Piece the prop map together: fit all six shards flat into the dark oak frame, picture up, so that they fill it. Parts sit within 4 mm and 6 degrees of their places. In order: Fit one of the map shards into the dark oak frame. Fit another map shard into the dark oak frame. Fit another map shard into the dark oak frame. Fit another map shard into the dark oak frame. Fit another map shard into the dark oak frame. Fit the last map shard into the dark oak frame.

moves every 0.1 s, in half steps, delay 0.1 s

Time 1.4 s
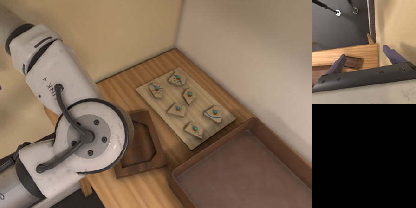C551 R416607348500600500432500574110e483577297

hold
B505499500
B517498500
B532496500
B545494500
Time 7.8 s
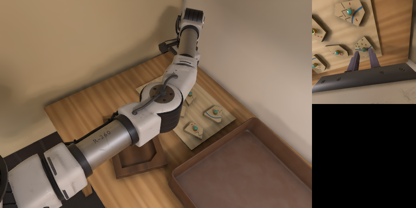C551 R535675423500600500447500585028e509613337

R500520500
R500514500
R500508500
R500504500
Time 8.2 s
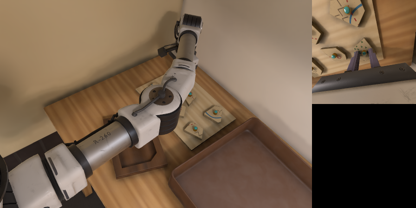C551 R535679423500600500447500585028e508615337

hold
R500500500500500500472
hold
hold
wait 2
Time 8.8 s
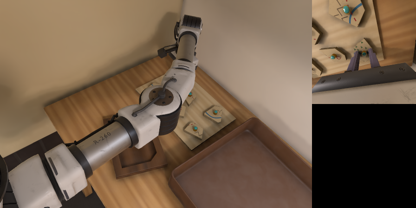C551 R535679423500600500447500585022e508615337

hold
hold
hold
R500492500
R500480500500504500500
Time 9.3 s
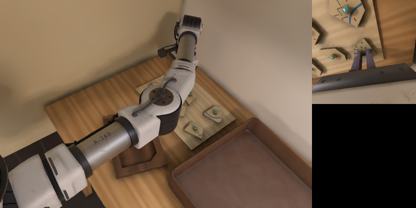C551 R535678423500600500447500585013e509615337

R499466499500520500500
R496456493499540501500
R487452473499564501500
R479456451500584500500
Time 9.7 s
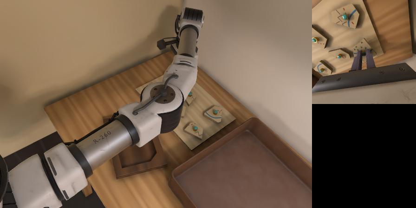C551 R533670421500600500473500596013e511610334

R470470431500592500500
R465484419500594503500
R459496414499594504500
R460500412500594503500
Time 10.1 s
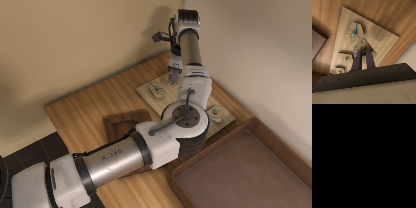C551 R526665405500600500542500591013e522606315

R460500412499594501500
R460500412500594503500e524496417
R459502414500594503500
R459502414500594503500
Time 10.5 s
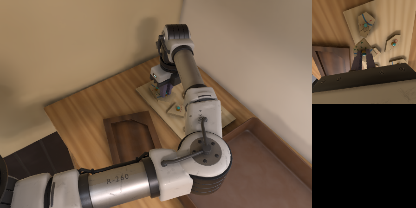C551 R519665389501600501586499550013e526605301

R459502414497594503500
R460502412497596503500
R460502412499596501500
R460500412499594501500
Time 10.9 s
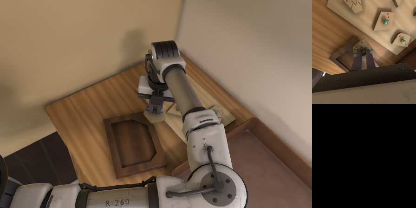C551 R510665370500600500598500482013e528602284

R459500414499594501500e494488426
R460502415499594501500
R462504417499594501500
R465506422499594501500
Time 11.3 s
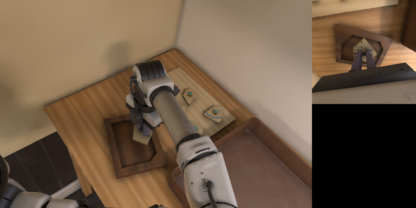C551 R500666350500600500556500417013e526598264

R469508435500594500500
R476512451500590500500e487492456
R484516467499570501500
R491518480499546501500
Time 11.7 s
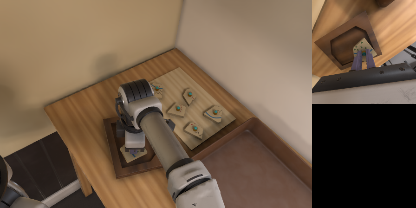C551 R495668339500600500501500400013e524595255

R497514492500524500500
R499512499
R500510500
R500506500
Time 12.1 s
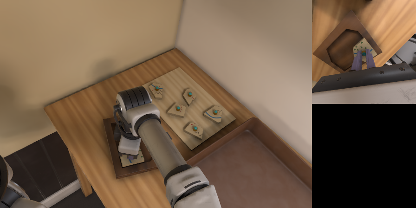C551 R495671337500600500485500401013e524596254

R500502500
hold
hold
R499500507
R499502513
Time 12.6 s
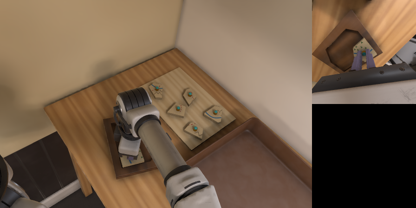C551 R495671338500600500486500401013e524596254

R500506508
R500508503
R500508500
R500510500
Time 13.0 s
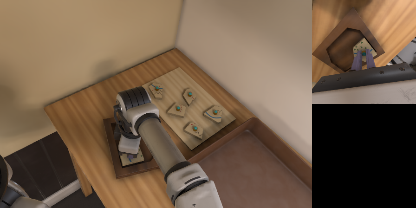C551 R494673339500600500486500401013e524597256

R500510500
R500510500
R499512499
R499512496
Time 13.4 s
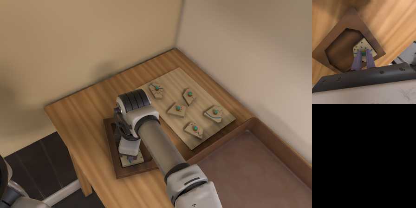C551 R494675339500600500486500401013e525598256

R499508496
R499504499
R499504499
hold
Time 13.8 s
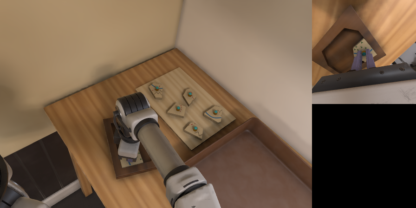C551 R494677339500600500486500401013e525599256

hold
R500502500500500500510
R500502500500500500509
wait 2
R500502500
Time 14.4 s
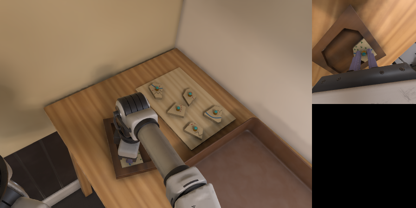C551 R494677339500600500486500401023e525599256

hold
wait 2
R500490500500500500506
R501478501
R506464508500502500500
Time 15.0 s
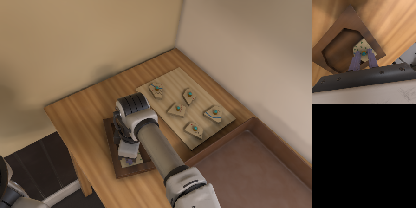C551 R494676339500600500486500401022e525599256

R516458521500506500500
R534466542500508500500
R551478565500510500500
R561488581500512500500
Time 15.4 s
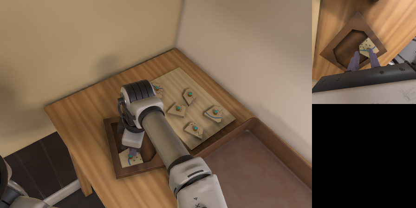C551 R498669343500600500482500402028e525595259

R568496588500512500500
R569498589500512500500
R569500589501512499500e509518574
R569500589501512499500
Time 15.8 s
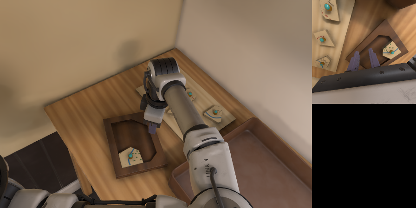C551 R514667364500600499472499404028e528597278

R569500589501512499500
R571500590501512499500
R569500589501512499500
R568502585501512499500
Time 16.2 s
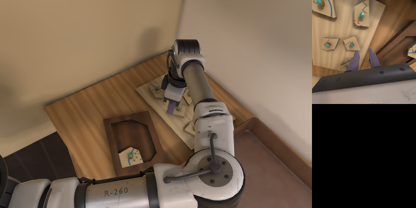C551 R529667383499600499464499407028e527600296

R564502581501514499500
R554506568501514499500
R542510554503512497500
R530514535503508497500
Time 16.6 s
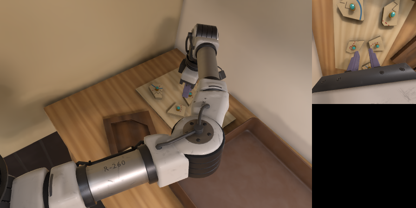C551 R541668399499600500455499411028e522604313

R518518521500506497500
R510518510
R501514504
R500508500
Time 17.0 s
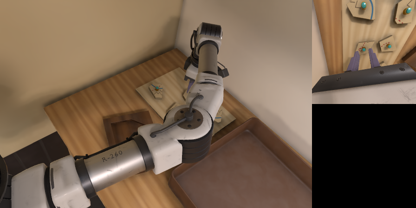C551 R545671403500600499451500413028e521606317

R500506500
hold
hold
hold
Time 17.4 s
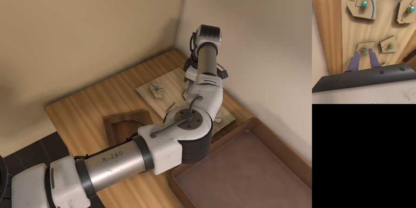C551 R545673403500600500451500413028e521606317

R500512500
R499526501
R499528501
R500520500
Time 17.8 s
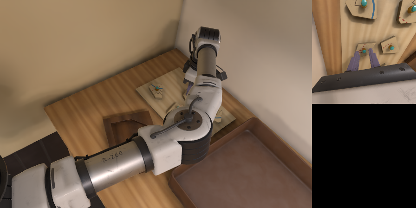C551 R544676403500600500451500413028e521608317

R500512500
R500508500
hold
R500502500
